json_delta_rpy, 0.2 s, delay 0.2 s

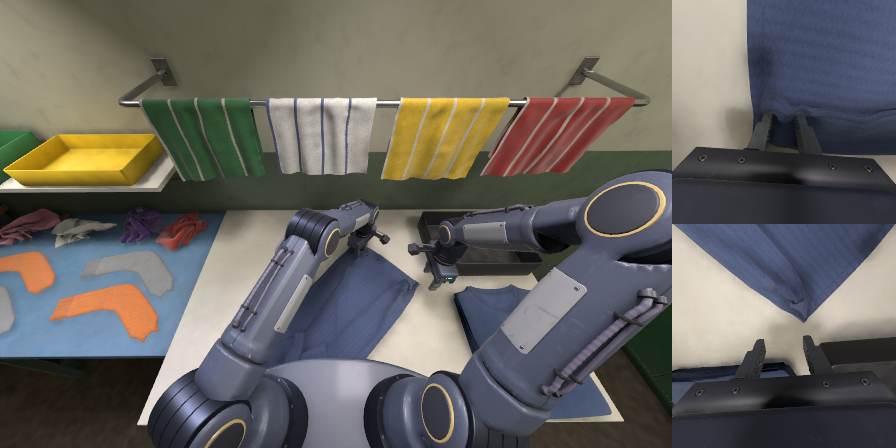R 396 -289 932, 0 0 -100, 100 0 0, 49. L 577 -97 817, 1 -1 -100, -73 68 -1, 30. Base. Head 0 49. Camera 51 -2 1580, 66 0 -75, 0 -100 0

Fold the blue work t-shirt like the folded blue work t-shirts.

{"left": {"position": {"x": -0.3, "y": 0.4, "z": 0.1}, "grip": 0.23}}
